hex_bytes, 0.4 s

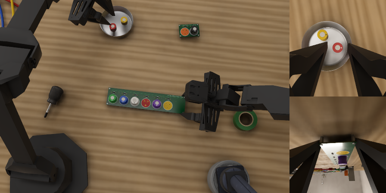R 110 831 180, -64 76 9, -13 1 -99, 49. L -101 780 417, 48 86 -17, -33 0 -94, 29. Camera 849, 0 97 24, 100 0 0

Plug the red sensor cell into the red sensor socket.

80080080080080080069074680892F80C7E68248DC
